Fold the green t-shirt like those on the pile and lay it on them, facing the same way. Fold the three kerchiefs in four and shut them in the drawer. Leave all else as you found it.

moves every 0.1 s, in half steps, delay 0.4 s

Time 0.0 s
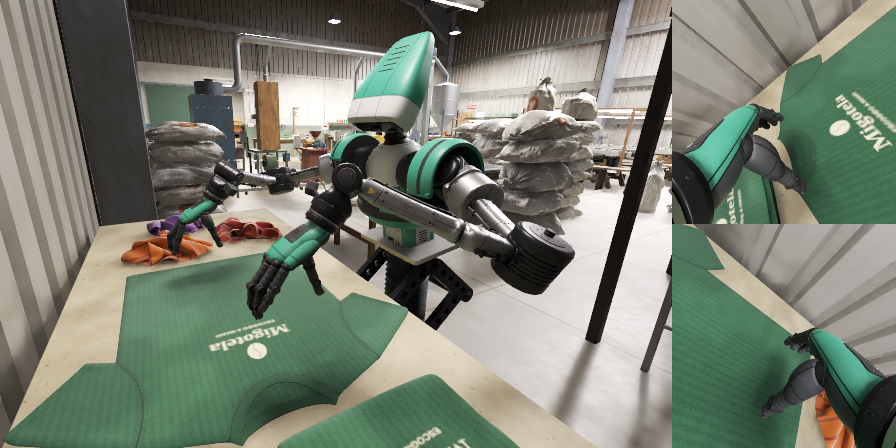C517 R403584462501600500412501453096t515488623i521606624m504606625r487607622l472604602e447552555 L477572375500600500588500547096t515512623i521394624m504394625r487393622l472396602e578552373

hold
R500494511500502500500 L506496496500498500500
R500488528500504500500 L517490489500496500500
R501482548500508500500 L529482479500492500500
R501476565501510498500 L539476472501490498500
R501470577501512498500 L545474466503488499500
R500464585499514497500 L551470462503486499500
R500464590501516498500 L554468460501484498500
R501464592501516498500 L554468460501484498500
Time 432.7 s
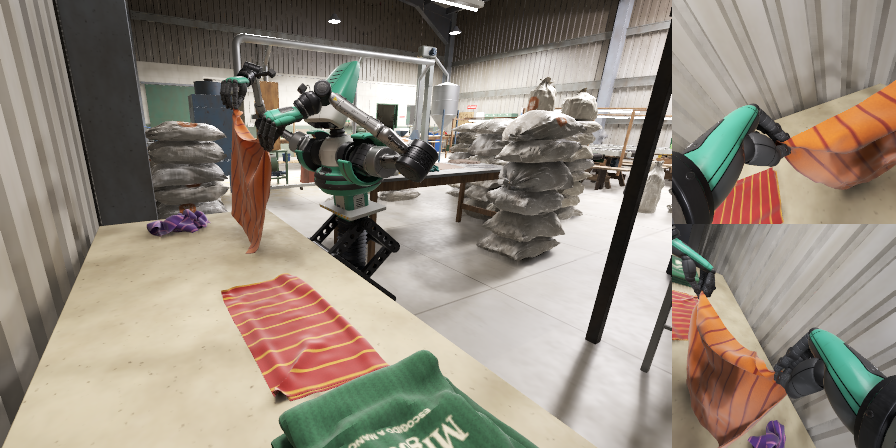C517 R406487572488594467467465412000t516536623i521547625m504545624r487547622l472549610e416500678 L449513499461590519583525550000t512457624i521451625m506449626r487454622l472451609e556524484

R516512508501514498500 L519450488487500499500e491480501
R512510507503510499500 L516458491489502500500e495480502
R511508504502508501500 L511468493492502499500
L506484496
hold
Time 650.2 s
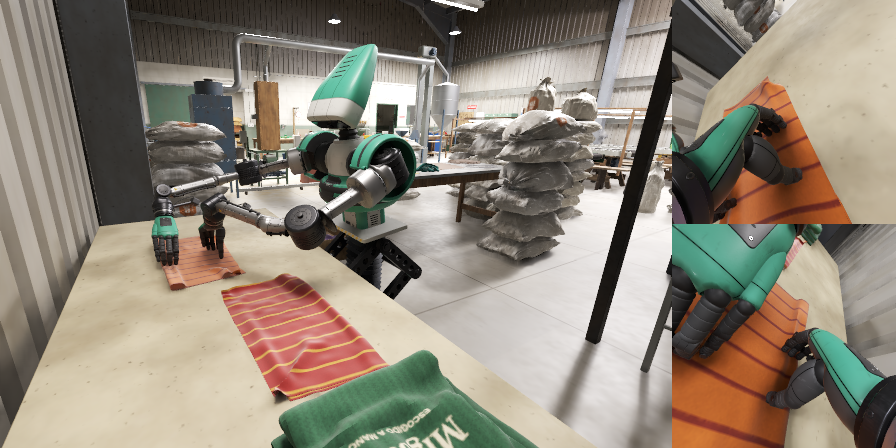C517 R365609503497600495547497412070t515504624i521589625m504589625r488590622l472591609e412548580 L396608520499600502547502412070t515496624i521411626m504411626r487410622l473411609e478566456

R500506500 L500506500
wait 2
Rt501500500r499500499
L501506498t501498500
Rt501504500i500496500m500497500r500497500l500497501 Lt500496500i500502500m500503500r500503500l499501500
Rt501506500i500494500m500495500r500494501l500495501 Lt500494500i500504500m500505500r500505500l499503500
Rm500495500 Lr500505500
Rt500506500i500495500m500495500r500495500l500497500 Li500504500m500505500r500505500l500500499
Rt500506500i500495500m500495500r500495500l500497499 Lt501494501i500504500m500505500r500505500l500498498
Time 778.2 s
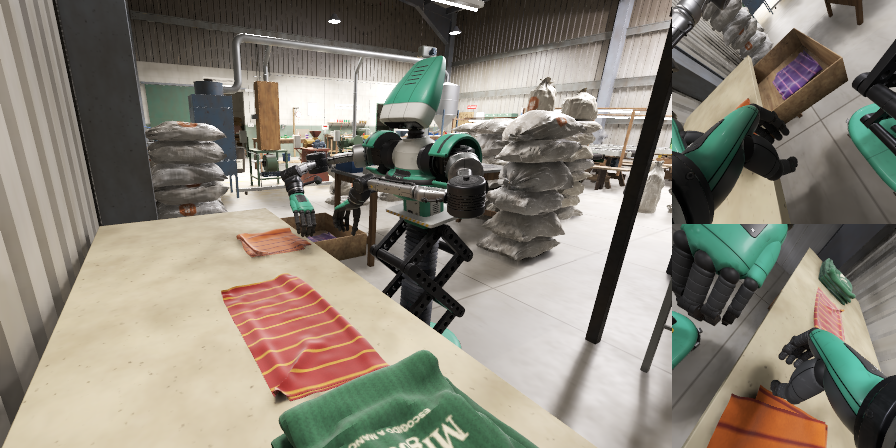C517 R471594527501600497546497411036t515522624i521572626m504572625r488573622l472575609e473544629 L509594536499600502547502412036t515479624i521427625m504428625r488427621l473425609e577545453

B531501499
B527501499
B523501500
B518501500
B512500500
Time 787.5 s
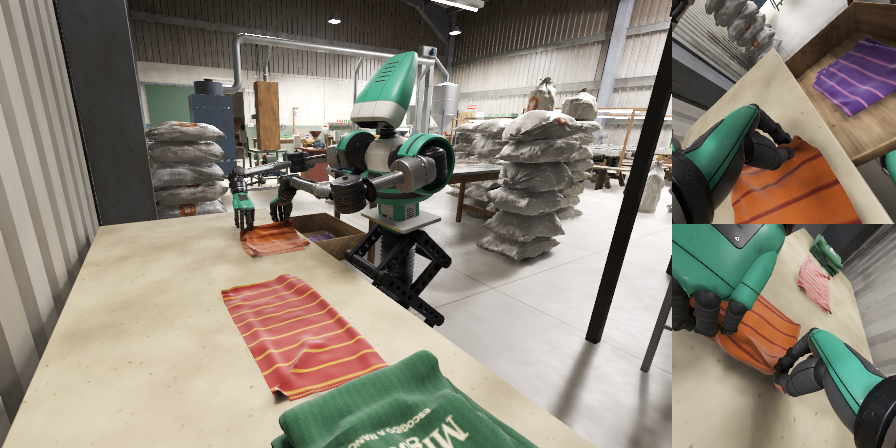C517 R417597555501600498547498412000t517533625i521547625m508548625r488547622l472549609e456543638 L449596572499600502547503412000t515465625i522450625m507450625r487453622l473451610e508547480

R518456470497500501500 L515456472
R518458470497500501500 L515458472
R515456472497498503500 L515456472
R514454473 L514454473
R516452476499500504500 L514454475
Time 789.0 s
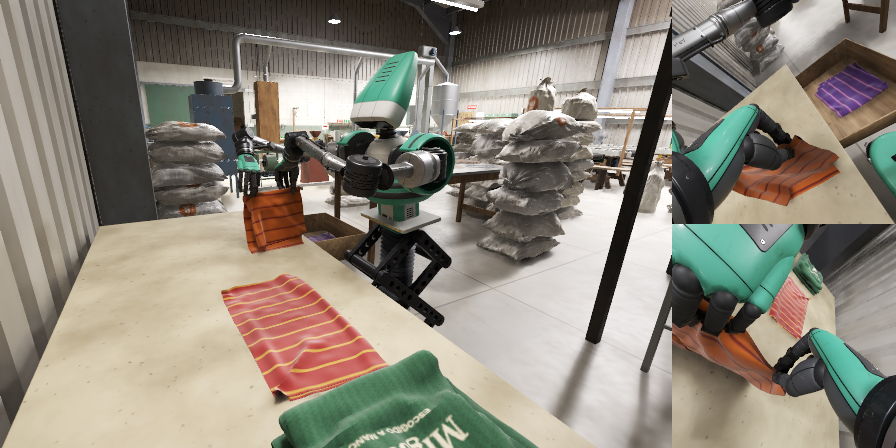C517 R427558535492599493547498412000t517533625i521547625m508548625r488547622l472549609e452531630 L459558552502600504547503412000t515465625i522450625m507450625r487453622l473451610e516532463

R504480495499500502500 L502480494501500498500
hold
R500498500
hold
hold
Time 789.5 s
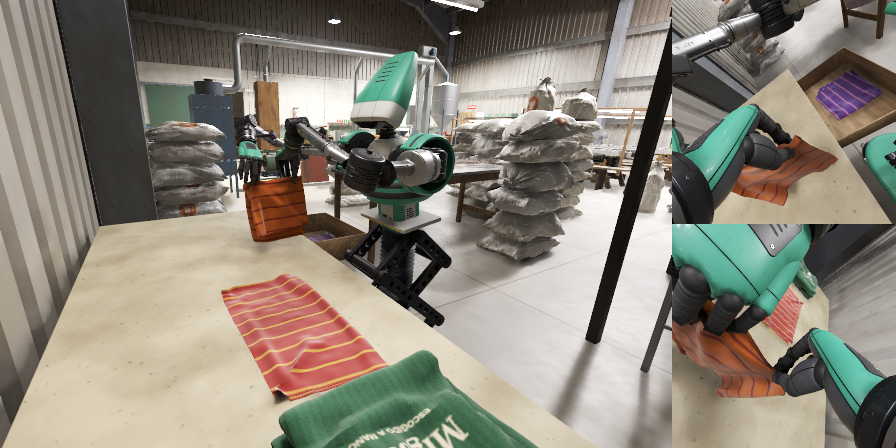C517 R428549533489599492547498412000t517533625i521547625m508548625r488547622l472549609e451528628 L460549550503600505547503412000t515464625i522450625m507450625r487453622l473451610e516529462

hold
hold
hold
hold
hold
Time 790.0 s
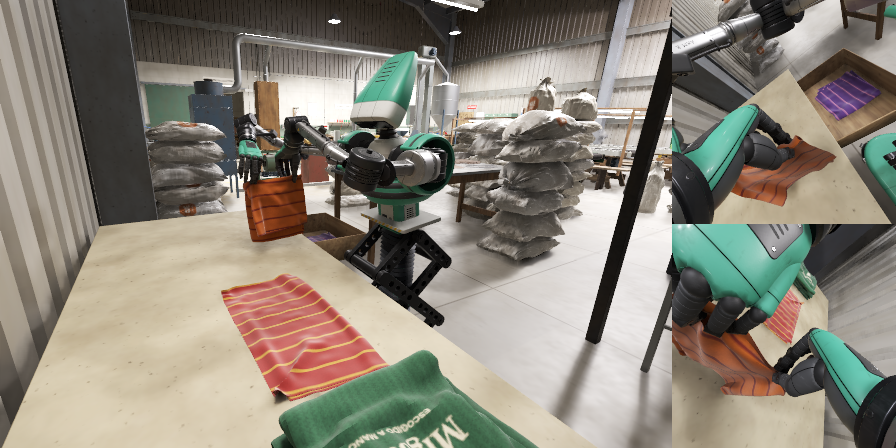C517 R428549533489599491547498412000t517533625i521547625m508548625r488547622l472549609e451528628 L460549550504600505547502412000t515464625i522450625m507450625r487453622l473451610e516529462

hold
hold
hold
hold
hold
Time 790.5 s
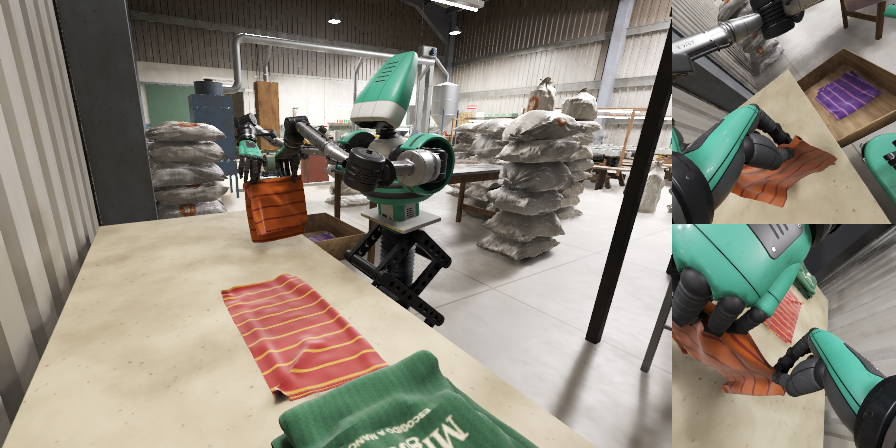C517 R428549533489599491547498412000t517533625i521547625m508548625r488547622l472549609e451528628 L460549550504600505547502412000t515464625i522450625m507450625r487453622l473451610e516529462

hold
hold
hold
hold
hold
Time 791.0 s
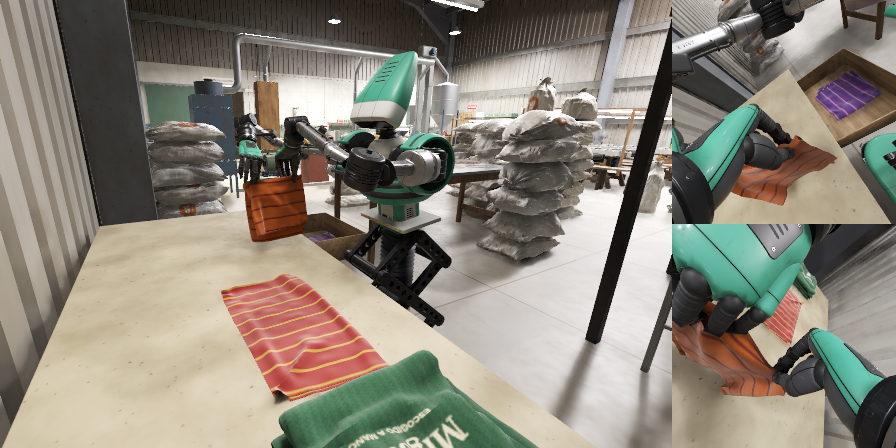C517 R428549533489599491547498412000t517533625i521547625m508548625r488547622l472549609e451528628 L460549550504600505547502412000t515464625i522450625m507450625r487453622l473451610e516529462

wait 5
B495500500
B485499500
B471497500
B459496500
B449495500
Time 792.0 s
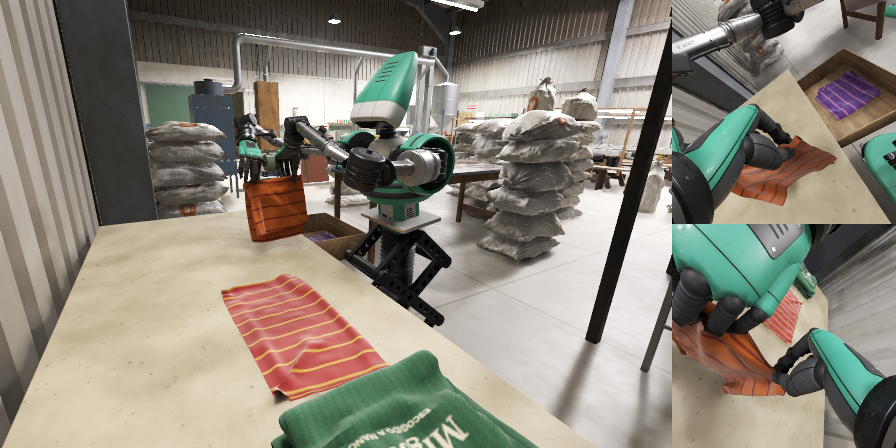C517 R428549533489599491547498412000t517533625i521547625m508548625r488547622l472549609e452528629 L460549550504600505547502412000t515464625i522450625m507450625r487453622l473451610e517529463

B443495500
B440495500
B441495500
B445495500
B453495500
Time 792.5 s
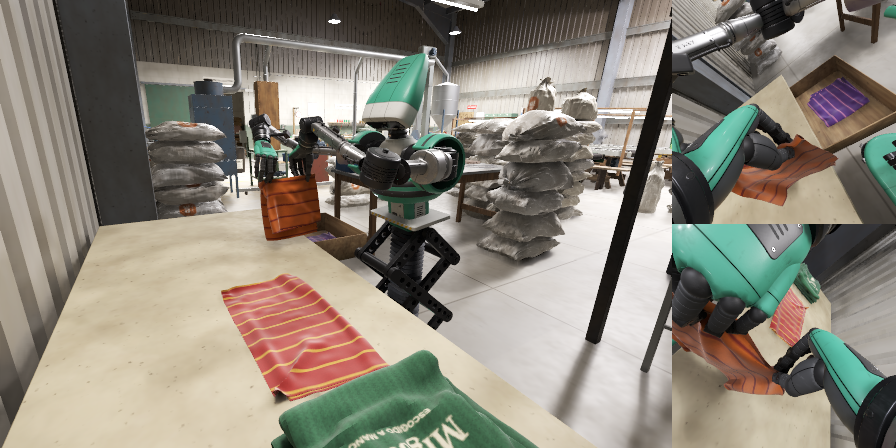C517 R445549544489599491547498412000t517533625i521547625m508548625r488547622l472549609e471528641 L477549561504600505547502412000t515464625i522450625m507450625r487453622l473451610e536529475

L498500499 B464496500
B476498500
B489499500
B497495500
B497488500
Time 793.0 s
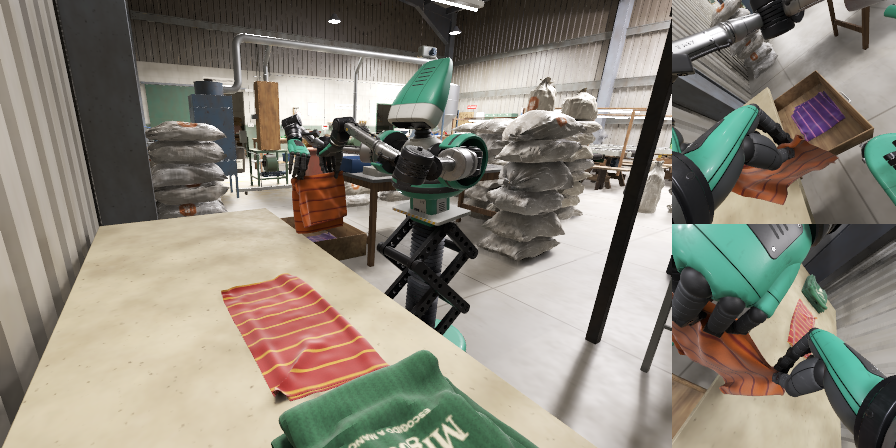C517 R471548560489599491547498412000t517533625i521547625m508548625r488547622l472549609e494528656 L503548577503600504547502412000t515464625i522450625m507450625r487453622l473451610e559529490

B494480500
B492472499
B491465499
B489460500
B488456500
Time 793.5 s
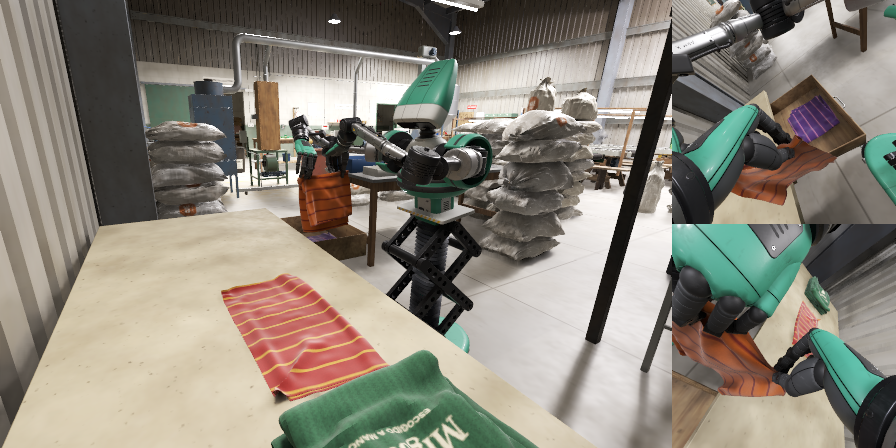C517 R472549564489599492547498412000t517533625i521547625m508548625r488547622l472549609e495528663 L504549581504600505547503412000t515464625i522450625m507450625r487453622l473451610e560529497

B487453500
B487452500
B487453500
B487455500
B488458500
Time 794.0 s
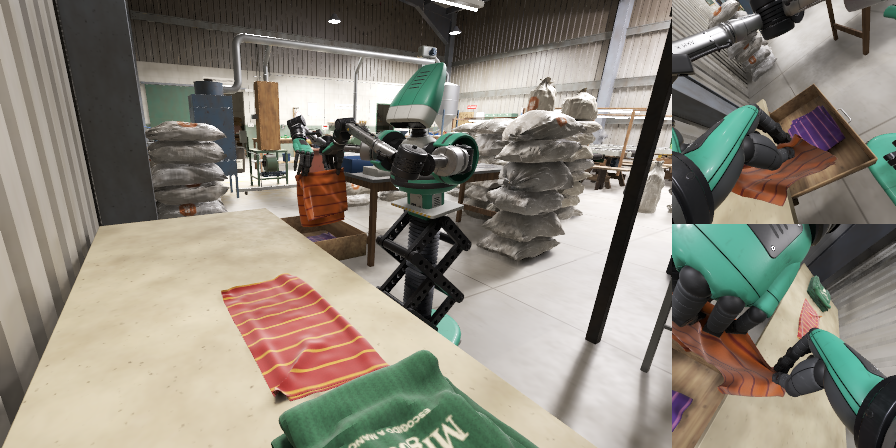C517 R468549587489599492547498412000t517533625i521547625m508548625r488547622l472549609e491528685 L500549604504600505547503412000t515464625i522450625m507450625r487453622l473451610e555529519

B490463500
B492470500
B494478500
B496486500
B498494500
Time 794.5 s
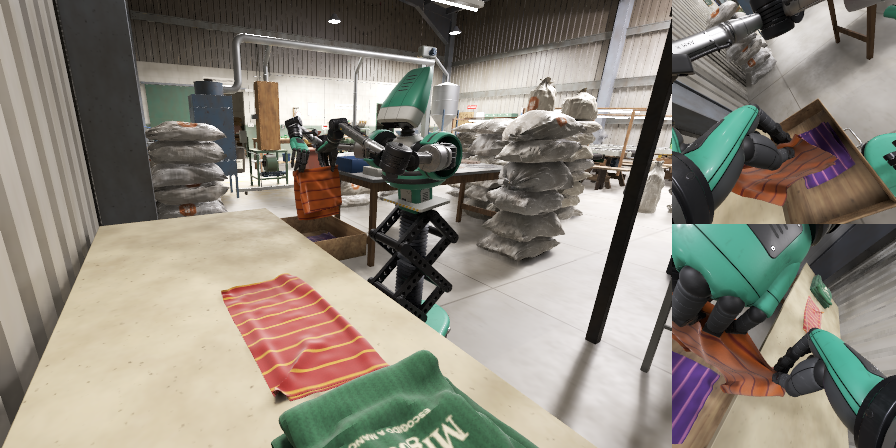C517 R462549612489599491547497412000t517533625i521547625m508548625r488547622l472549609e485528709 L495549629504600504547502412000t515464625i522450625m507450625r487453622l473451610e550529543

hold
hold
hold
hold
hold
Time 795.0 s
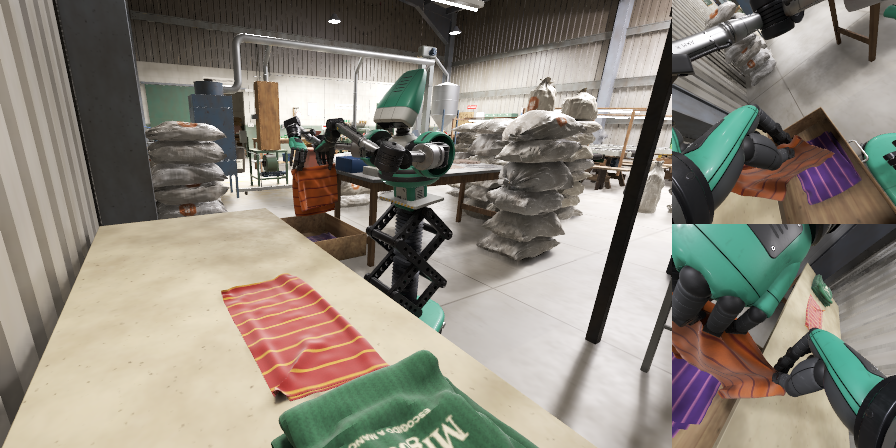C517 R460549621489599491547497412000t517533625i521547625m508548625r488547622l472549609e484528716 L493549638504600504547502412000t515464625i522450625m507450625r487453622l473451610e548528550

hold
hold
hold
hold
hold
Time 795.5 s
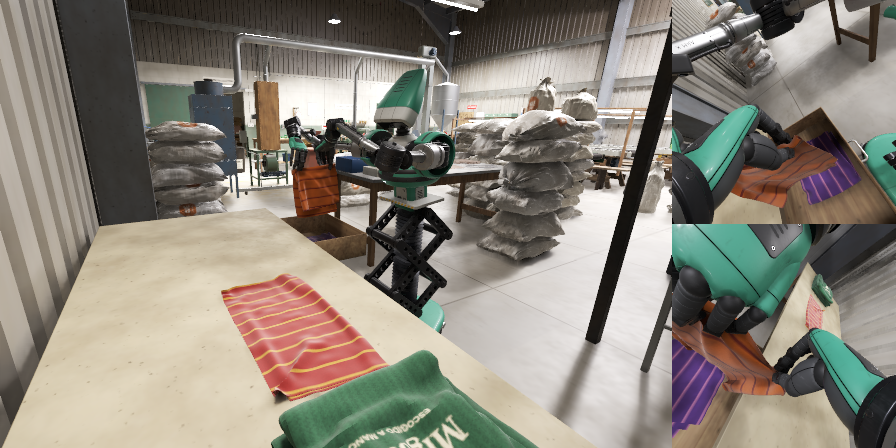C517 R460549620489599491547497412000t517533625i521547625m508548625r488547622l472549609e484528716 L493549638504600505547502412000t515464625i522450625m507450625r487453622l473451610e548529550

hold
hold
hold
R508502495499500502500 L508502495
R518504487497500503500 L518506487
